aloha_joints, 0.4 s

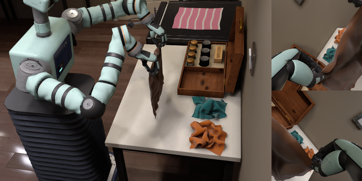R joints 79 39 -35 108 104 -138 111, 521 -84 291, 0 0 -100, 100 8 0, 0, tips 10 40 102, 18 42 103, 3 46 104. L joints 82 55 -43 110 102 -111 87, 521 120 291, 0 0 -100, -96 27 0, 0, tips 13 -35 103, 16 -47 105, 4 -46 104. Torso joints 242. Base. Camera 770 -1158 1087, -22 75 -62, 97 21 -10
[1.424, 0.951, -0.744, 1.919, 1.784, -1.939, 1.519, 0.00, 0.013, -0.035, 0.103, 0.016, -0.047, 0.105, 0.004, -0.046, 0.104, 1.379, 0.674, -0.611, 1.877, 1.814, -2.417, 1.942, 0.00, 0.010, 0.040, 0.102, 0.018, 0.042, 0.103, 0.003, 0.046, 0.104, 0.242, 0.000, 0.000, 0.000]

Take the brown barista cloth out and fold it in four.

[1.428, 0.938, -0.746, 1.895, 1.775, -1.937, 1.505, 0.00, 0.017, -0.060, 0.090, 0.017, -0.028, 0.096, 0.004, -0.039, 0.101, 1.372, 0.670, -0.598, 1.859, 1.798, -2.410, 1.914, 0.00, 0.016, 0.061, 0.090, 0.016, 0.029, 0.096, 0.004, 0.037, 0.100, 0.242, 0.000, 0.000, 0.000]
